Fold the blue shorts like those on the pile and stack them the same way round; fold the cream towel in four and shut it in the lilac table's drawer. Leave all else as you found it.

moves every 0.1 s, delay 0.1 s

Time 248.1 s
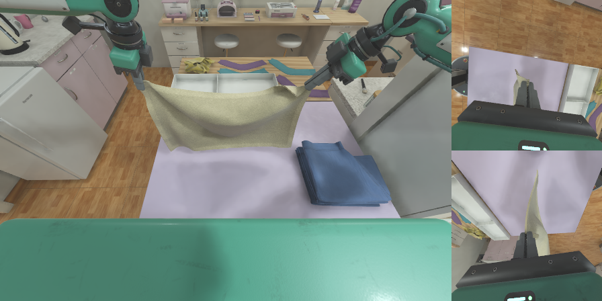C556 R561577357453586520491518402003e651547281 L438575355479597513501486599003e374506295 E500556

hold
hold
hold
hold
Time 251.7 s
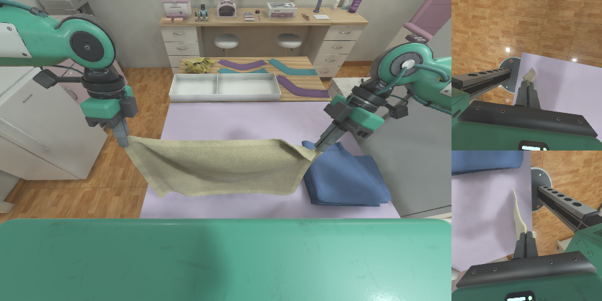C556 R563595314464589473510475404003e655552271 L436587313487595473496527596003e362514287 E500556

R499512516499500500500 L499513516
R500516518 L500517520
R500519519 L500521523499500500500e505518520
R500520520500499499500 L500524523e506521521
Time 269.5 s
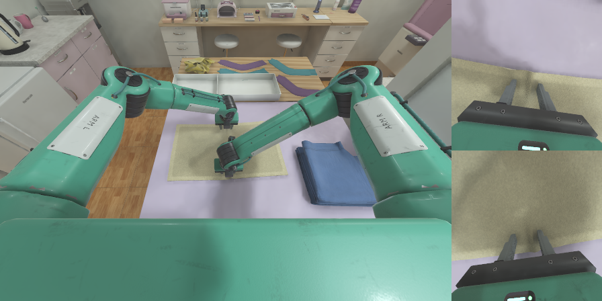C556 R502669332499598521600500505037e580566334 L500668399499595531600500504038e436567336 E500556

R500503499500500499493 L499503499500500501492
Le504502499
R501502499500500500493 L499503499499500500493
hold
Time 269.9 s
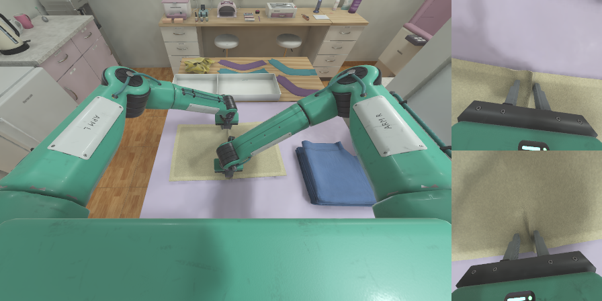C556 R502669332499598522600500505024e579566335 L500668399499595531600500504024e436567336 E500556

L498503499500500500500
hold
R500503500499500500493 L498503499500500501492
hold
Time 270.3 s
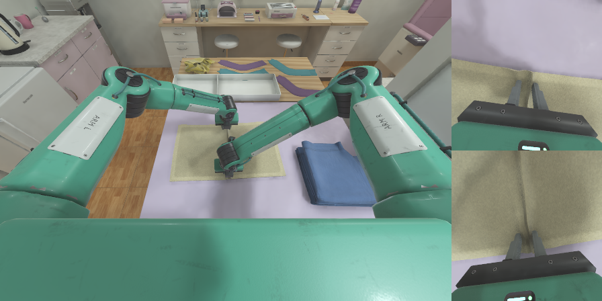C556 R502669332499598521600500505017e580566334 L500668399499595531600500504017e436567336 E500556

L499503499
hold
R501502499500500499492 L499503499500500500492
R501502499500500500492 L499503499500500500492
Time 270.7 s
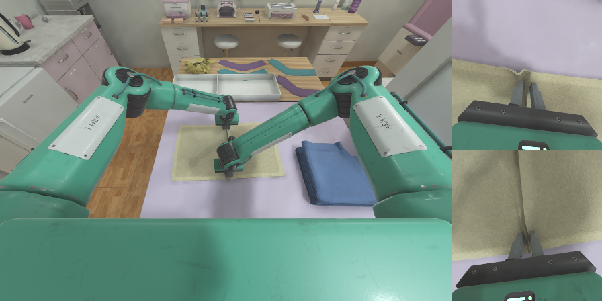C556 R502669332499598521600500505009e580566335 L500668399499595531600500504009e436567336 E500556

R500503499500501500495
R500503499500501500495
hold
hold
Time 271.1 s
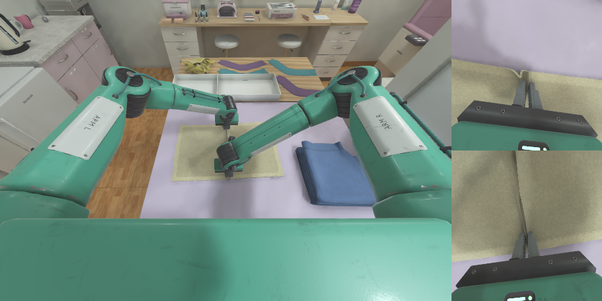C556 R502669332499598521600500504007e580566334 L500668399499595531600500504008e436567336 E500556

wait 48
R502496499 L500496499
R503489499 L501490499
R503485499 L502485499500500500495
R504482498 L503482498e501491501
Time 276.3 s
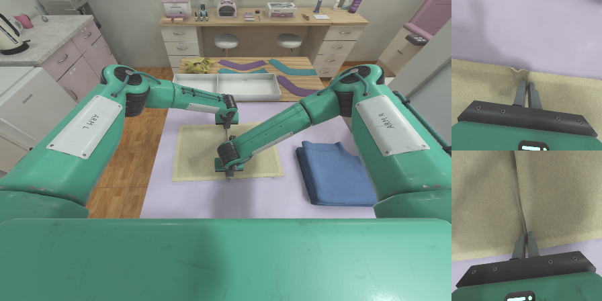C556 R503666331499598521600500504007e581563334 L501666399499595531600500504006e436565336 E500556

R507477498 L507477497e504487501
R510473497 L512472497e507486501
R512471496 L515470496e507486501
R513471496 L514471496
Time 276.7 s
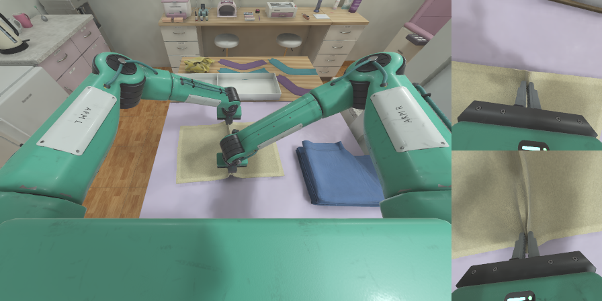C556 R506656331499598521600500504007e587555333 L504655398499595531600500504004e437557336 E500556

R512471496 L514471496500501500500
R511470497500501500500e514476494 L514470497
R512471496 L514470497
R513471496 L515471496
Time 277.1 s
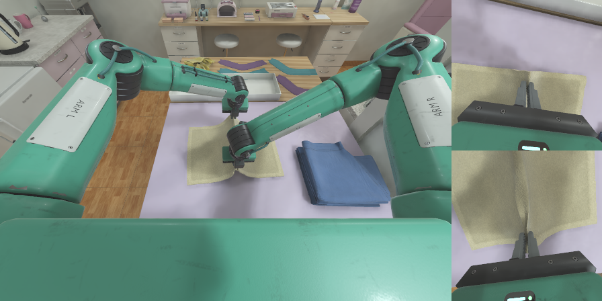C556 R512644330499598521600500503007e594546330 L511643397499595531600500503004e439551336 E500556

R517473496 L518473495500501500500e512488498
R520474495 L521473495e516489498
R522474494500501499500 L522473494e517491498
R522474494 L522474494e516491497
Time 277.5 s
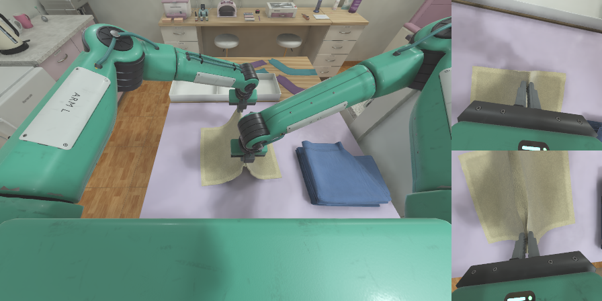C556 R519632328499598521600500503007e604537324 L519631395499595531600500502004e444545335 E500556

R522474494 L522474494e518492497
R522474494 L522474494e518491496
R522474494 L522473494
R522474494 L521474495
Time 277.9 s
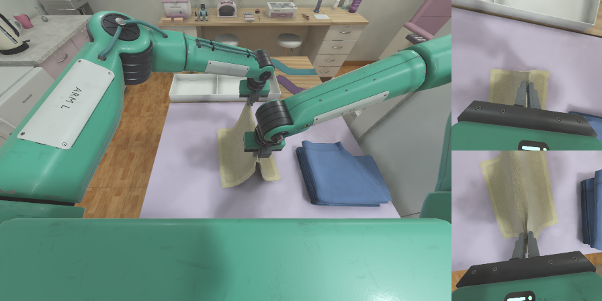C556 R529620326500598521600500502007e616530315 L529620393499595531600500502004e452539333 E500556

R521474495 L521474494500501500500
R521474494500501500500 L522473494
R521474494e526489472 L522473494
R522474494 L522474494
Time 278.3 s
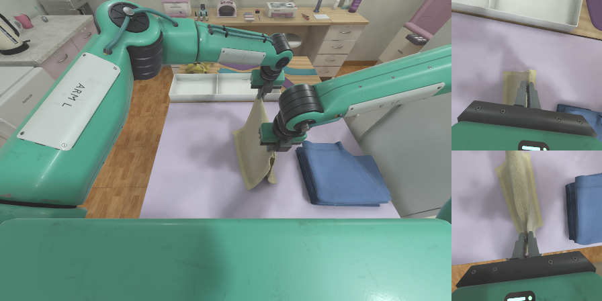C556 R539609324499598521600500501007e628525303 L539609391500595531600500501004e459536331 E500556

R522474494 L521474494501500500500
R520475494 L520475495e522494492
R511484497 L512484496e516495494
hold
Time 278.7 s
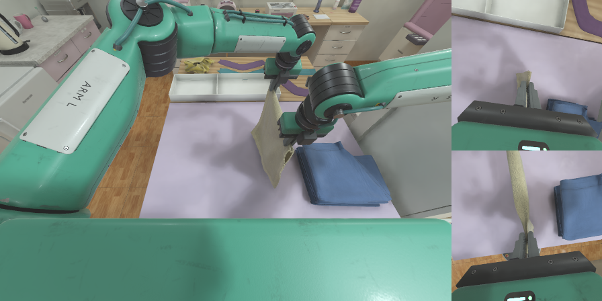C556 R548599322499598522600501501007e636523293 L548599389499595531600500501004e466533329 E500556

R498499500
hold
hold
hold
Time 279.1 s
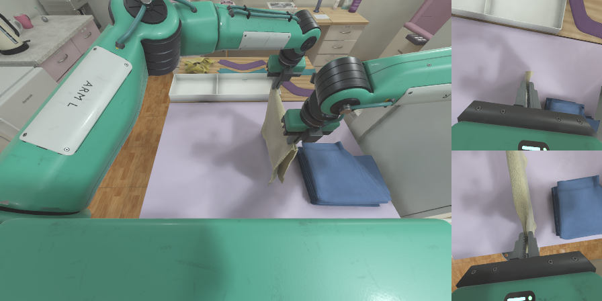C556 R548599322500598521600500501007e637523292 L548598389500595531600500501004e467533328 E500556

R500499497 L500498497
L499498497
R498499498
hold
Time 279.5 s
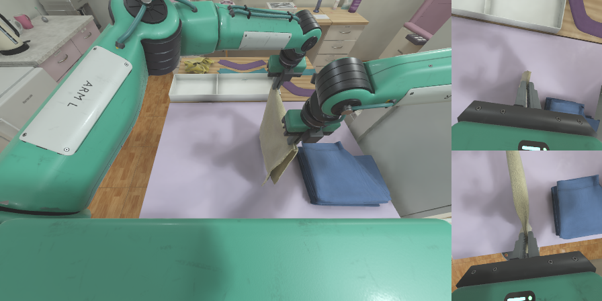C556 R548599322500598521600500501007e636523292 L548598388500595531600500501004e466533329 E500556

hold
hold
hold
hold
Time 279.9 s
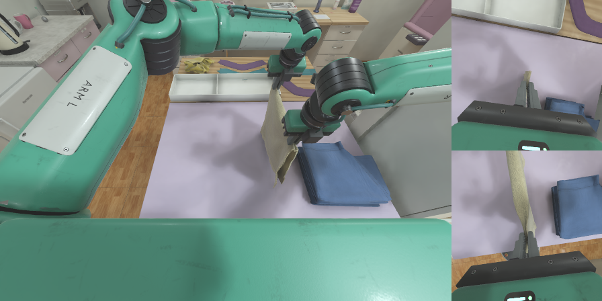C556 R548599322500598521600500501007e637523292 L548598388500595531600500501004e466533328 E500556

hold
hold
hold
hold
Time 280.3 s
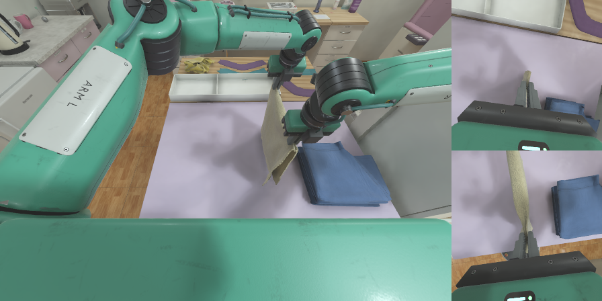C556 R548599322500598521600500501007e637523292 L548598388500595531600500501004e466533328 E500556

hold
hold
hold
hold
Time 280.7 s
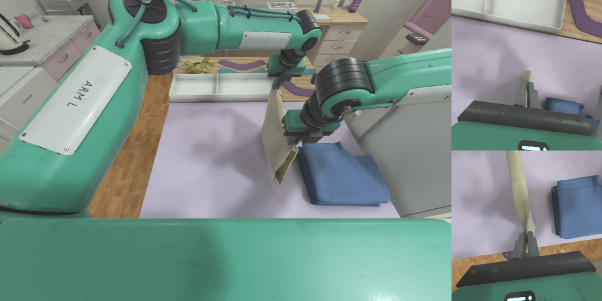C556 R548599322500598521600500501007e637523292 L548598388500595531600500501004e466533328 E500556

hold
hold
hold
hold
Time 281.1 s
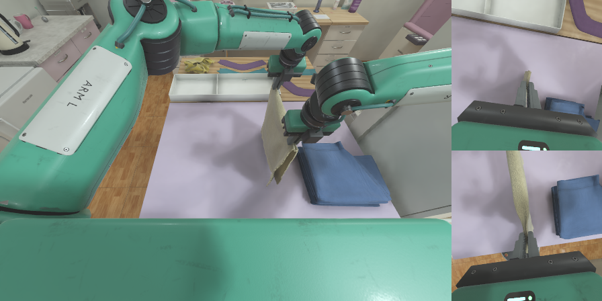C556 R548599322500598521600500501007e637523292 L548598388500595531600500501004e466533328 E500556

hold
hold
hold
hold
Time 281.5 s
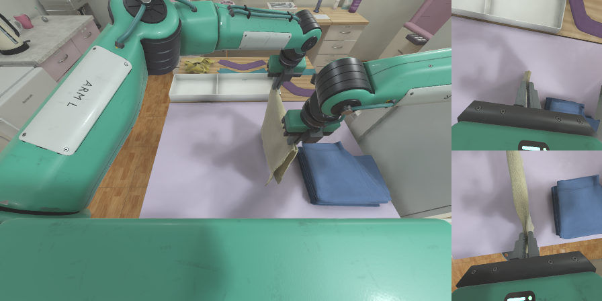C556 R548599322500598521600500501007e637523292 L548598388500595531600500501004e466533328 E500556

hold
hold
hold
hold
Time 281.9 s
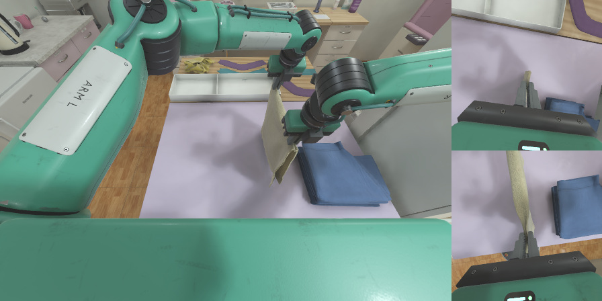C556 R548599322500598521600500501007e637523292 L548598388500595531600500501004e466533328 E500556

hold
hold
hold
hold
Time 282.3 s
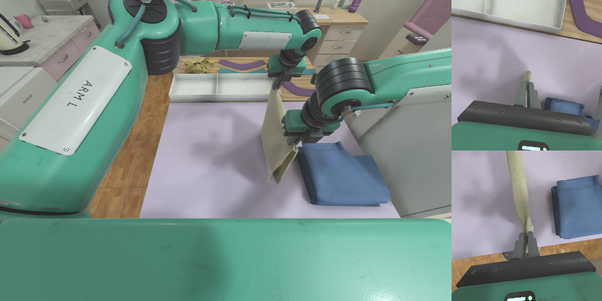C556 R548599322500598521600500501007e637523292 L548598388500595531600500501004e466533328 E500556

hold
hold
hold
hold
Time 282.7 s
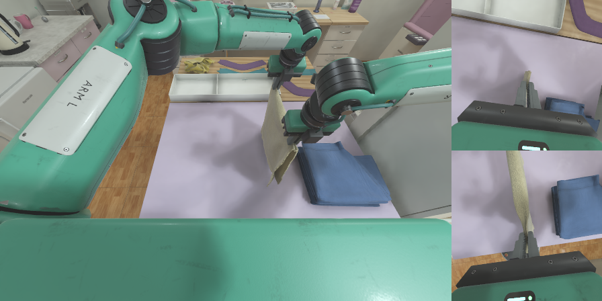C556 R548599322500598521600500501007e637523292 L548598388500595531600500501004e466533328 E500556

hold
hold
R493507499500500498500 L493507499500500499500
R488515499500500497500 L488515499500500497500
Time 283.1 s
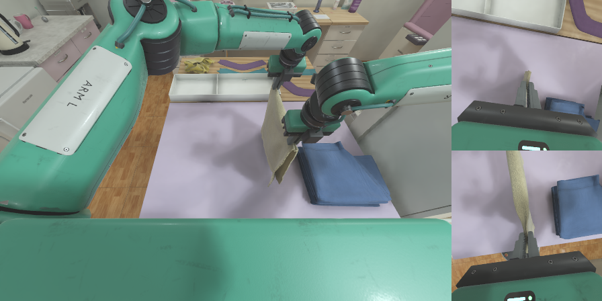C556 R548599322500598521600500501007e635523294 L548599389500595531600500501004e465533329 E500556

R484518500500500496500 L484518499500500496500
R483517499500500496500 L483517499500500496500
R480514498500500497500e471498526 L480514498500501496500
R477509498500500497500e467494526 L477510497500500496500
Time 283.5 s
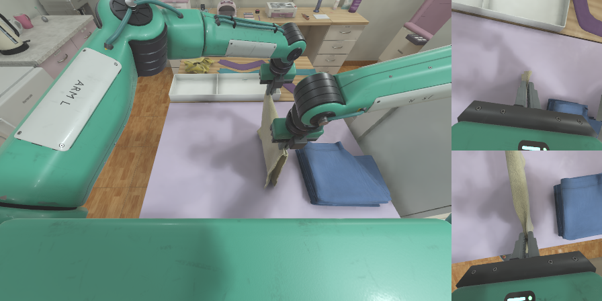C556 R542607321505598521600494501007e624523305 L542607388505595531600495501004e455535332 E500556

R475507498501500496500 L474507498500500496500
R474507498501500496500 L474506499500500496500e472500503
R473507499500500496500 L474507499499500496500
R474508498500500496500 L475508498500500496500
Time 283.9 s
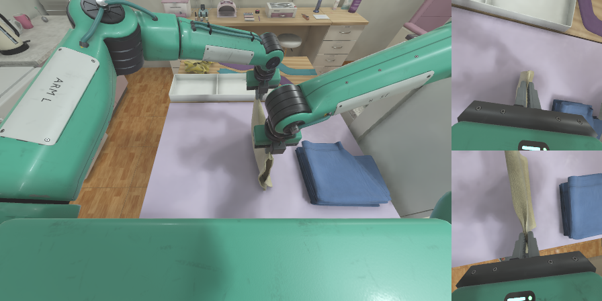C556 R532611321511597521599489500007e608521316 L532610388510594531599489500004e443535334 E500556

R476513498500500496500 L476513498500500496500
R478519498500500496500 L477518498500500495500
R478521499500500496500 L477521498500500495500
R478521499500499496500e463511517 L477521499500500495500e476512501
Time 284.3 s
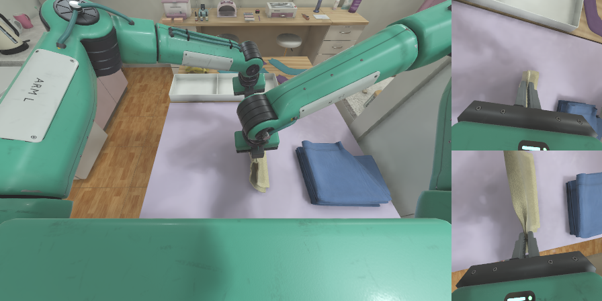C556 R522618321516596521599483500007e592524325 L521617388516594531599483500004e430539334 E500556

R478521499500499497500e463512514 L478520499500500495500
R478521498501500497500 L478521498500500495500
R478521498501500496500 L479522498500500495500
R478521499500500496500 L479521499500500495500
